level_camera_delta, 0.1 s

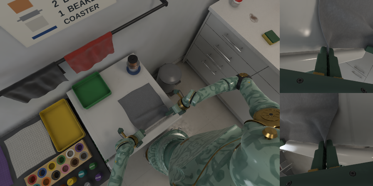R 181 918 159, -51 82 -26, 68 56 47, 4. L 19 915 46, 43 81 40, 66 -58 48, 2. Base. Camera 1795, 0 95 31, 100 0 0

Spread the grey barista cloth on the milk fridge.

R501501501501500499511 L498501499500500501513
